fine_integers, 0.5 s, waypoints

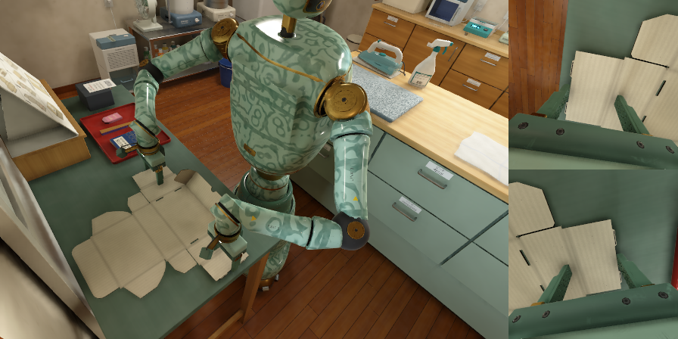R 432 -187 16, 0 -2 -100, -1 -100 2, 77. L 435 222 18, 2 3 -100, -1 -100 -3, 76. Base. Camera 712 505 785, -54 -45 -71, -73 68 12
43180,-18678,1621,31201,-144,-17,7696,43494,22170,1765,-31143,106,-268,7606,0,0,0

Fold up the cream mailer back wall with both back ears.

43175,-17419,3086,28537,-75,-20,7396,43403,20800,3176,-28565,91,-153,7530,0,-3,-1
